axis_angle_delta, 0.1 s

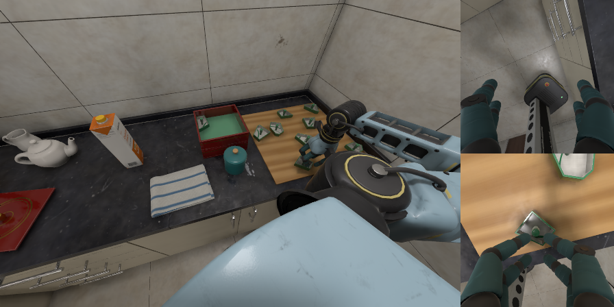R 175 -509 820, 4 -5 -100, -64 -77 1, 18, tips 18 -17 131, 19 17 131, -19 17 131, -19 -16 131. L 288 406 940, 0 0 -100, 67 -74 0, 112, tips 19 66 131, 19 -66 131, -19 -66 131, -19 66 131. Base. Head -40 52. Camera 108 -49 1298, 48 -40 -78, -64 -77 0

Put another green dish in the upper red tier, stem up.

right position: 0.1 0.1 0.0; rotation: -0.26 0.83 0.48 0.1; gripper: 1.8; thumb: 0.0 0.1 0.0; index: 0.0 0.0 0.0; middle: 0.0 0.0 0.0; ring: 0.0 0.0 0.0
left position: 0.0 0.0 0.0
base: 0.0 0.0 0.0
